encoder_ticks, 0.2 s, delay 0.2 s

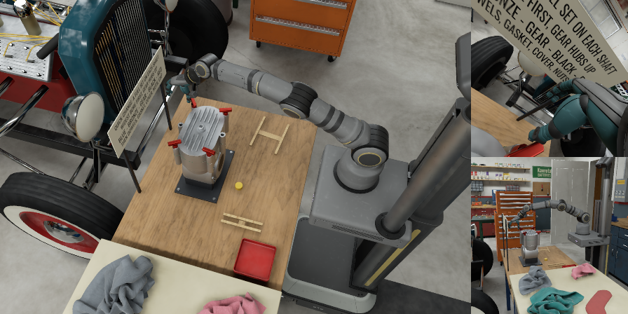R joints -4 56 -30 50 34 39 -14, 718 -99 1012, 7 -1 -100, 98 -17 7, 63, tips 12 3 105, 20 78 105, 6 79 105. Torso joints 577. Base. Camera 262 759 2028, 16 -54 -83, -96 -29 1
2002,2682,1708,2612,2435,2492,1891,63,12,3,105,20,78,105,6,79,105,577,0,0,2048

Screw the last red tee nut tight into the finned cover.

2010,2649,1722,2667,2442,2471,1853,68,9,-3,104,20,79,105,6,78,105,577,0,0,2048
